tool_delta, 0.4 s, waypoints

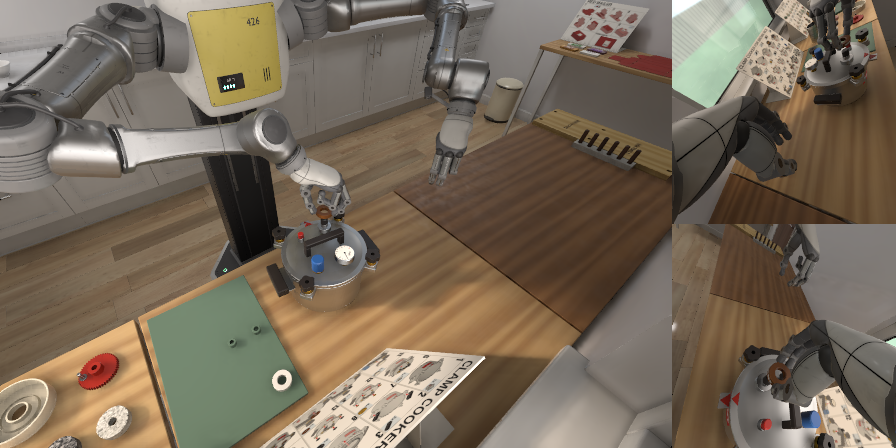R -18 490 539, 0 100 0, 100 0 6, 33, tips 15 26 134, 25 75 136, 7 75 135, -11 46 60. L 269 472 655, 0 100 0, 30 0 96, 32, tips 15 -27 135, 26 -74 136, 7 -75 136, -11 -43 71. Base. Camera 703, 1 71 71, 100 -2 0

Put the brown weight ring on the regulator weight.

R504503504500500499485t501511498i500494498m500494498r500499501 L501500500500500500499t500500500m500500500r500500500 B500500500
